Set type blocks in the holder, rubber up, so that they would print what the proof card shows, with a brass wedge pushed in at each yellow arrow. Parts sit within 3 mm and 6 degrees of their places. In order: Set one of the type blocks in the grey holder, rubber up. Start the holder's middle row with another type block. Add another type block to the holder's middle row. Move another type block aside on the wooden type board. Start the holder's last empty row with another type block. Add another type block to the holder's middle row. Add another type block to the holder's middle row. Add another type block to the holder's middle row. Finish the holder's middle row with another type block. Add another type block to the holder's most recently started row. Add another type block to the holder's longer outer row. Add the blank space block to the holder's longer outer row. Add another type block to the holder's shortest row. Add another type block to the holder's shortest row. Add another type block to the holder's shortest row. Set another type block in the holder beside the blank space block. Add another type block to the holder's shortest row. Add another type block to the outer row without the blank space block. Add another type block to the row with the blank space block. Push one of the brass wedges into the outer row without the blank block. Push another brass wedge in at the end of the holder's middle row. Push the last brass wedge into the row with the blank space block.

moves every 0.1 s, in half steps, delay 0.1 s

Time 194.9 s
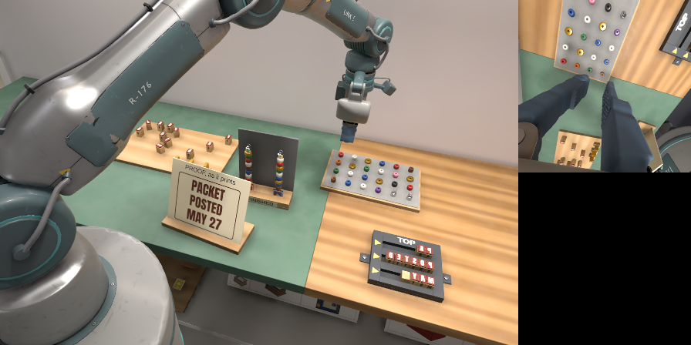C541 R558631440500600497471497404026e493529383

R396488585
R390494580500498500500
R387498577
R383500569502498501500
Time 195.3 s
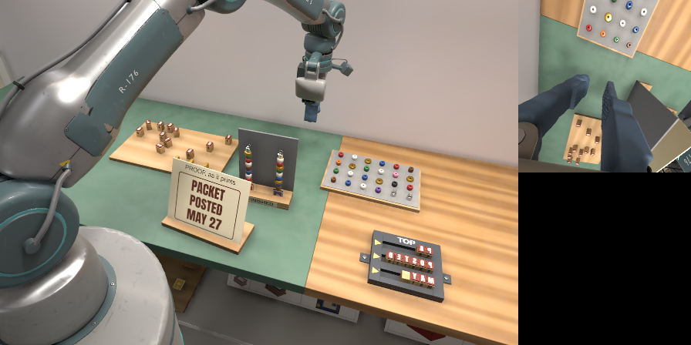C541 R537630459500600497472498404026e482527392

R381502563
R377506556502498501500
R373512552
R372516546
